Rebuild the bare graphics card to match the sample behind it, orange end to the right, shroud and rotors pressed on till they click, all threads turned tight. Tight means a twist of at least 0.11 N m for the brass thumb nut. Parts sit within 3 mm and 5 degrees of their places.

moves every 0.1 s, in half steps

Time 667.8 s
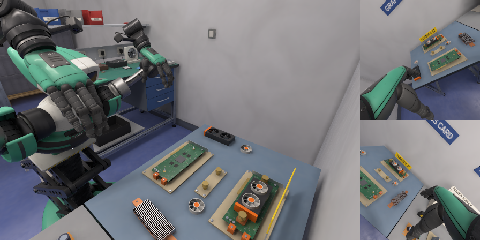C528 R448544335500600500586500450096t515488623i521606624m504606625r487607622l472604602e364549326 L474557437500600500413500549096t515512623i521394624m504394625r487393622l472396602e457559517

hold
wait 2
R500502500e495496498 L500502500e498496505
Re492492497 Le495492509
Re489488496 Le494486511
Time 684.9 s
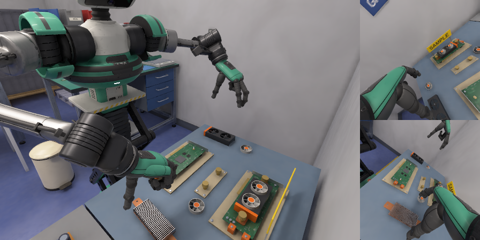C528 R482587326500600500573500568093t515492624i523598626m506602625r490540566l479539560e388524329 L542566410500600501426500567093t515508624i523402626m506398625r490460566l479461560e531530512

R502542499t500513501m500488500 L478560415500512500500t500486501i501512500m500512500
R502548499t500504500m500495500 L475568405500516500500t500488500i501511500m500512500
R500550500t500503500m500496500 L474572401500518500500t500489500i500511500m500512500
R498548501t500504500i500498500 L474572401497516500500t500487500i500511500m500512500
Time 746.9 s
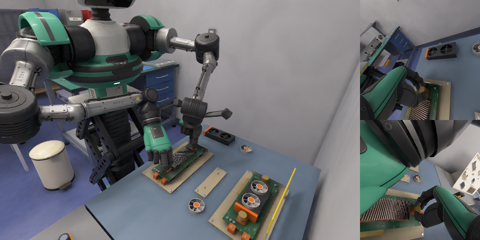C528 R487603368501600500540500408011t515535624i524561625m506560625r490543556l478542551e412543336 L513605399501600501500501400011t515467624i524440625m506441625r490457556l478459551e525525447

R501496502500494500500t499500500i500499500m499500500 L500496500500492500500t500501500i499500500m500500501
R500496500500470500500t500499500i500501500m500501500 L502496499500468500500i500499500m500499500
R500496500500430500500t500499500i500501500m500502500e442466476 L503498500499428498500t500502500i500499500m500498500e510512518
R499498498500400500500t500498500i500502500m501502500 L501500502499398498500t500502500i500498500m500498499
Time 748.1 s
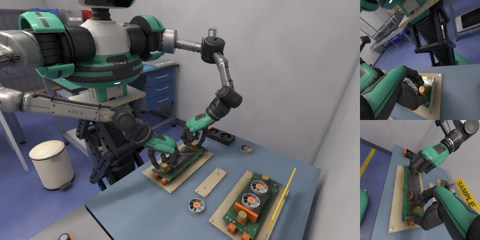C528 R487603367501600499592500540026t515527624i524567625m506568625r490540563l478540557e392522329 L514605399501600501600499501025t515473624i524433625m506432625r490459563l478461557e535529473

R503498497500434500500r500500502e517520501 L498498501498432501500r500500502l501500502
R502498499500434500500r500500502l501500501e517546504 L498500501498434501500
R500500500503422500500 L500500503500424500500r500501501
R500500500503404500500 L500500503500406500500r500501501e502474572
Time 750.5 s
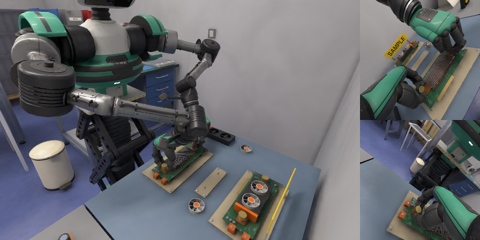C528 R488603367501600500425501566018t515530624i524562626m506563625r490540566l478539560e431531342 L513604399500600500457500590018t515469624i523436625m506437625r490460566l479461559e534535498

R500498500500510500500i500498499m500499499 L500500500500510500500t501496499i500501500m500502500
R500500500500514500500t502515495i498492497m500494497r500500498l501501498 L500500500500514500500t502481493i499508497m500508496r500499498l500500498
R500500500500542500500t502522492i498488496m500491496r500500497e474496483 L500500503500542500500t503473489i498512495m499512494r500500497
R499498498500572500500t502517494i498490497m500492497r500500497l501501497 L500500503501572502500t502480492i498510496m499510495r500500497l501500497
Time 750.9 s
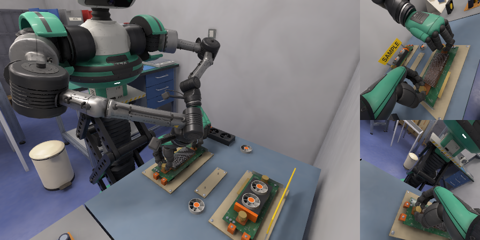C528 R488604367501600500441501581012t515534623i524560625m506561624r490540564l479540558e429531340 L513605400501600501478500597011t516464623i523438624m506439624r490460563l479461557e534534500

R497498500500584500500t502518493r500500497 L501498502500584500500t502477490i498512496m499511495r500500497e505456506
R497498500500578500500t502517494r500500497l500500498 L500498500498580501500t502475488i498515495m500513494r500500497l501499498
R500498500500572500500t503517494r500500497l500500498 L500498500498574501500t502472486i498516494m500515493r500500497l500500498
R500498500502572499500t504515494r500500497l500500498e436494476 L502498499500572500500t502473487m500514493r500500497l500500498
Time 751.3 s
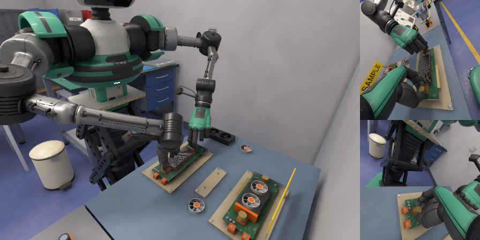C528 R487603367500600500492500600012t514534623i524560625m507561624r490540560l479540555e416531334 L513605400500600501532499595010t516464623i523438624m506439624r490460560l479460555e535526500

R500498500500576497500i499492497m499493497r500501497l500501498 L500498500500574500500t501475489i498514495m499513494l500500498e505500469
R498498501499578498500l500501498 L500498500500578500500t501478490i498513495m499512494r500499497l500499498
R500498500500582500500r500501498l500501498 L500498500498584501500t500480491m500510495l500499498
R500498500500590500500i498492497r500501498l500501498 L502498499498592501500t499482492i499511496m501509496e501522435
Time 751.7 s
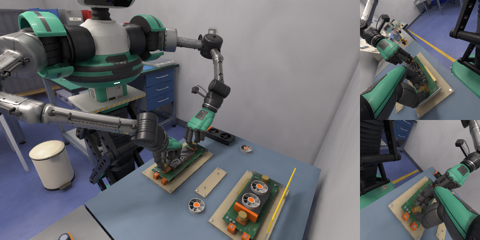C528 R487603367500600500547500588011t513535623i525560625m506561624r490541557l478541552e403529330 L514605400501600500577499563010t518464623i523438624m505440624r490459557l479459552e536528492

R500498500499594498500e447460491 L499498498500594503500t497483493m501508496r499499499l500499499
R498498501499584498500t506510497i498493498m500495498r500501499 L499498498500586500500t496484494m501508497
R498498501502574499500r499501499 L497498500500574500500i498510497r500498499
R497498503502568499500e473502500 L498498501500570500500
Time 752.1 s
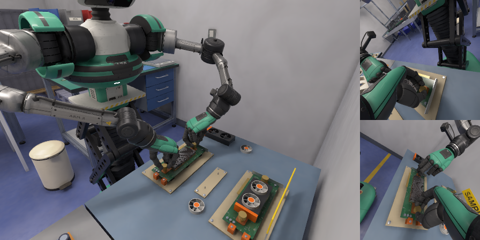C528 R487603367501600500587499549011t512535623i525560625m506561624r490542556l478542551e394521329 L514605399500600500599500511010t520464623i524438625m505441624r490458556l478458551e535532478

R498500504500570500500t508513496i497491497m500494498e467536502 L498498501502572499500t494484494i498509497m500506497e489498433
R500500503500576500500t508514495i497492497r500501500e467564505 L498498501502576499500t492485494
R500498500500580500500t505512496i498494498e478576511 L498498501502580499500m501504497
R500500497500592500500t505515495m500492497 L498498501502590499500t490486494r499500500
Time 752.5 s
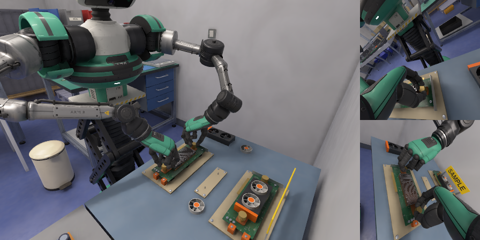C528 R487603368500600501600500499010t517535623i523558624m506563625r490543556l478542551e388532330 L514605399499600501591501458011t518465623i523438625m505440624r490457556l478458551e533532464

R500500497497604500500t502518493i499492497m500489495 L498498501500600497500t493484494m501504498e473490427
R502498496496578498500m500488494 L497500500500576497500t493481492i499509497m500507497
R500498494499538498500t500516494i498492497m499485493 L497500497500536497500t494479491m500509496
Rt498514496i499495499 Lt493479491i499506498
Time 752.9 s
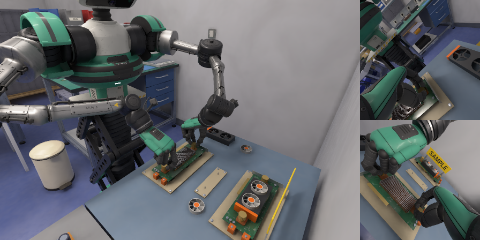C528 R488603369502600501590499456005t519538622i523554623m506563624r490543556l478542551e393540332 L514605399500600501565501424009t519464623i523442623m506439624r490457556l478459551e529531455

Rt497513495i499497499m499485494 Lt492480491m500510496
Rt497511496i499498499m500488495 Lt495483493i499505498m500508496
R495498491498496501500t499504498i500499499m500495498 L497498497499498498500t497493498i500502500m500504499
R495498491498490501500t500500499i500500499m499500500 L497498497499492498500t500501500i500499500m500499500
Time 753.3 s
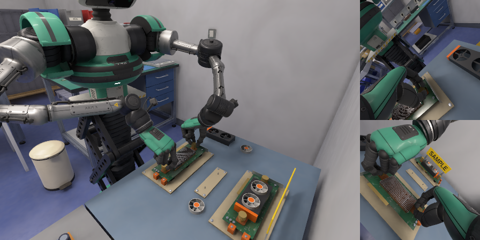C528 R487603369501600500590499457006t520538622i523555624m507564625r490543556l478542551e393540332 L514605399500600501566501425010t520465623i523441624m506439624r490457556l478459551e529530454

R495498491498466501500t500499500i500501500m499501500 L497498497499466498500t499501500
R496500490500438500500t499498500i499501500m500501499 L499500498502438499500t499502500i500499500m500498500
R498498491499444498500t499497500i499501500m500502499 L499500498502444499500t499502500i500499500m500498500e513502533
Rt499496500i499502500m500504500 Lt499502500i500498500m500497500
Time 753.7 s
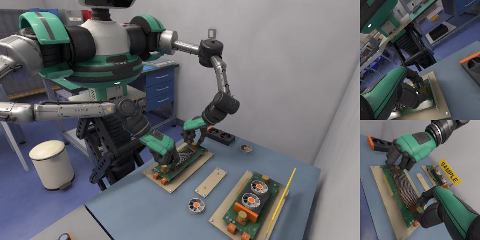C528 R487603368501600499599499488013t520535622i523559624m506566624r490543556l478542551e389537331 L514604399501600501587500450016t519468623i524439624m506436624r490457556l478459551e531532460

R499500493t499497500i499502499m500503500 Lm500499500
Rm500501500
Ri500498499m500498500
Ri500497499
Rt500501500m500498500
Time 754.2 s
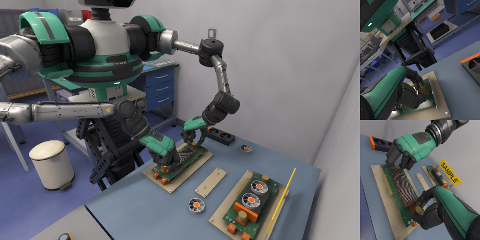C528 R487603367502600499599498489017t520532623i524561624m506566625r490543556l478542551e388536331 L514605399501600501587500450018t519469623i524437624m506435624r490457556l478459551e531531460

Ri499496499
Rt495496502i500504501m500500501r500497508l501498507 Lt496502501i500498501m501499501r500502507l501502506
R498500501500502500500t495494502m500497501r500497510l501497508 L500500500500502500500t496499501i500501501m501503501r500503510l501502508
R498500501500506500500i500504501m500496500 L498500501498506501500t497498501i500502501
R500500503500508500500t499498500i500502501m500495500 L498500501498508501500t499496500i500504500m500505500
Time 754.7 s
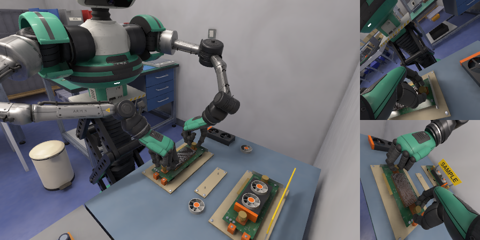C528 R487603367501600500599499487022t515527625i523565625m506563625r490540565l479539559e388536331 L514605399500600501586500449017t515469624i524437625m507437625r490460565l479461558e531531460

R501498502500510500500i500502501m500495500 L498500501500510500500t500495500i500505500m500505500l500500501
R501498502501510502500t500505499i500499500m500499499 L500500500500510500500t501490497i499504498m499504498
R498500501501510502500t501519495i499492498m500493496r500500498l500501499 L500500500500512500500t503477491i498510496m499510495r500499498l500500498
R498500501500524500500t503530489i498486495m499487493r500500497l501500497 L500500500500524500500t504466484i497515494m499515492r500500497
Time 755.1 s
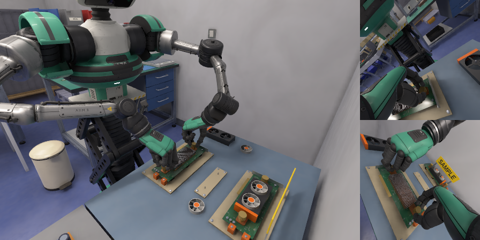C528 R487603367501600500598499480015t515533623i523564625m506561625r490540565l479539559e389537331 L514605399500600500582500443012t515466624i523439625m506439625r490460565l479461559e531531459

R498500501500540500500t504530487i498486495m499485493l501500497 L498498501502540499500t504467484i498516494l501500497
R500498503500550500500t503521492i499491497m499488495r500500497l501501497e531518505 L497498500500550500500t504467484i498517493m499516492r500500497e487490467
R501498502500552500500t505524489i499489496m500485493r500500497l501501498 L498498501500552500500t502467484r500500497l501499498
R501498502497554500500t506527487i498487495m500484492l500500498 L498498501500554500500i496517493l501499498
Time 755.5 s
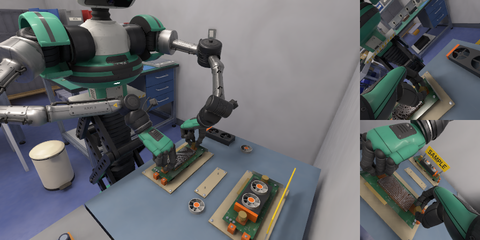C528 R487603368501600501587499451010t512536623i524561624m505561625r490540561l479540555e394541332 L514605398500600501560500420008t518464624i525441625m505441624r490460562l479460556e528530453

R501498502498554501500t508529486m500483491r500501497l500500498 L498498501502554499500t499469485i496515494r500499497l500500498
R501498502500554500500l500500498 L498498501502554499500t497470485m501513493l500500498
R501498502500554500500t510529486r500501497l500501498e547520514 L500498503500554500500t495472487m501511494r500499497l500500498e491486481
R501498502498554501500t511529486l500501498 L500498503500554500500
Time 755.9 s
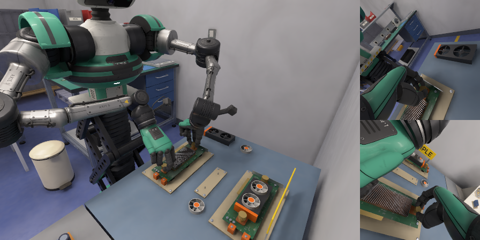C528 R487603368502600500562499422010t510536622i524560624m508562625r490541558l479540553e403546335 L513605398500600501526501404007t523463623i525439625m505443624r490459558l479460553e526529449

R501498502498552501500 L503498503499552498500t490474488m501509495r500499498l500499498
R500498503500536500500t514529486m497481491r500501499l500501499 L503498503499536498500m501508496
R498498501 L503498503502518499500t487476489m501507496r500499499
Lt486477489i497516494r500499499l500499499
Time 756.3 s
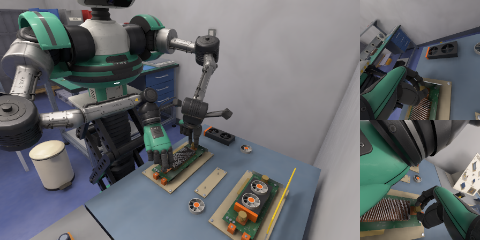C528 R487603368502600500541499409008t509537622i524560624m505559624r490542557l478541551e409550338 L513605398500600501501501400006t525463623i524439625m505445624r490458557l478459551e525527447

R500498500t516528486i497488495m500484491r500501499 Lt484478489m501506496
Rt514525489i497489496m501487493 L504498502499500498500t489481492i497513495m501505497
R500498500501498502500t506511497i499495499m501495498 L504496502499498498500t494492498i499506499m501502499
R503498500501492502500t499499500i500499500m501502501r500499501 L504496502499494498500t501500500i501500500m500499500l500501501
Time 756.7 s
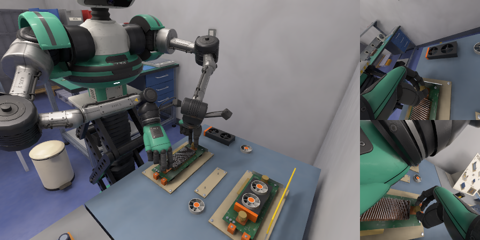C528 R487603368501600500541499409008t510537622i525562624m504557623r490543556l478542551e409550338 L513605398500600501502501400007t525464623i524438625m505444624r490458556l478458551e525527447

R503498500500464500500t499499500i500499499m500503501 L504498502500488500500t500501500i500499500
R501498502500432500500t499498499i499500499m500504500e448464474 L504498502500484500500t499501500i500499500m500498500
R500498503500410500500t500499499i500502499m500503500 L504498502500486500500t499502500i499498500m500497500
R498498501500404500500t500497500i500504500m500505500 Lt499504500i500496500m500494500r500501501
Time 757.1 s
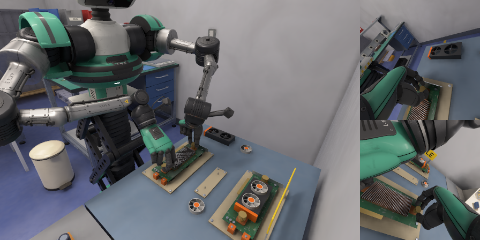C528 R487603368501600500574499432014t509533622i524563624m504561624r490542557l478542551e400544333 L513605399500600501510501401012t525466624i525436626m505441624r490458556l478459551e526528448

R497498500500404500500t500497500 Lt494508500i500496500m501491500r500500503l501502502
R499500498502406499500t500498500i500501500e444454488 Lt493506501i500498500m501492501r500501504l501502505
R499500498502434499500t503496501i499500501m501502501r500499502l500499504 Lt493504501m501496501r500501507l500500504
Rt504496502i499500501r500499506l500499503 Li499500500l501500503
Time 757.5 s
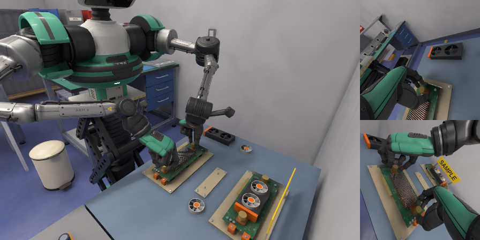C528 R487603367501600499599499486020t509530622i524565624m504565625r490541557l478541552e389536331 L513604399500600501511501401026t518473625i524433626m506432625r490459561l478461555e526528448

R500500500502494499500t505496502i499501501m501502501l501498505 Lt497501500r500501505
Ri500501501m501501500l501499504 Lr500500502l500500502
R500498500r500500502l500500503 Lr500500502l500500502
Rt501500500i500501500r500500502l500500502
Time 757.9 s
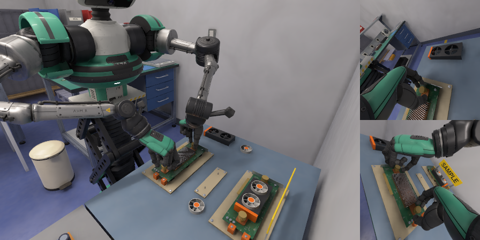C528 R487603367501600500599499489026t514526624i524567626m506567625r490540563l478540558e388536331 L513604399500600501511501401026t515474625i524433626m506433625r490460566l478461558e526528448

Rr500500502 Ll500500502
Rr500500502
Rt501501500i500499500m500499500l500500501
R500500500500502500500t500507500i500493500m500495500
R500500500500506500500t500510500i500490500 Ll501500500
R498500501500510500500t500504500i500495500m500495500
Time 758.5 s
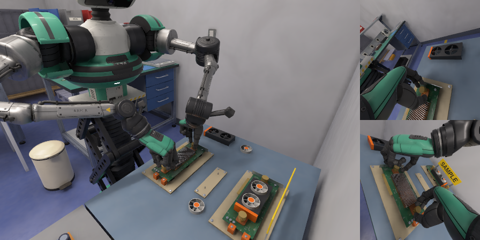C528 R487603367501600500599499486014t515533624i524561626m506563625r490540566l478539559e388536331 L513604398500600501511501401026t515474625i524433626m506433625r490460566l479461560e526528448

R498500501500510500500t500504500i500501500m500495500
R498500501500510500500t501502499i499497499m500499499
R498500501500510500500t502516495i498489497m500493497r500500498l501500499
R498500501500524500500t503525490i497484495m500489494r500500497l501500497
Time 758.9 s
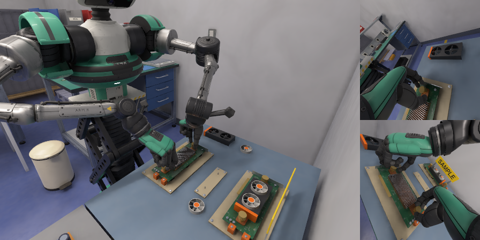C528 R487603367501600500598499478012t515535624i524561626m506561625r490540565l479539559e389537331 L513604398500600501511501401026t515474625i524433626m506433625r490460566l479461560e526528448

R500498500500540500500m500488495
R501498502500550500500r500500497l501500497
R500498500500552500500r500500497
R500500500500554500500t507523491i498488495m499488494l500500498e542520508
